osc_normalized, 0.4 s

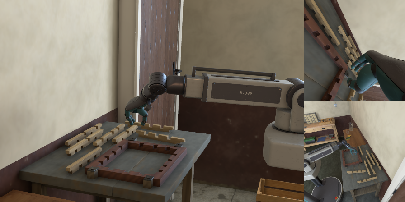R 653 104 138, 0 -46 -89, 100 -1 1, 31, tips 15 25 122, 23 71 123, 6 70 123, -9 31 78, -18 32 70. Base. Camera -1 1703 614, 34 -91 -22, -93 -35 3

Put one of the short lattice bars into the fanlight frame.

[-0.026, -0.222, -0.002, 0.031, -0.002, -0.438, 0.34, 0.000, 0.000, 0.000, 0.000, 0.000, 0.000, 0.000, 0.000, 0.000, 0.000, 0.000, 0.000, 0.000, 0.000, 0.000, 0.000, 0.000, 0.000]
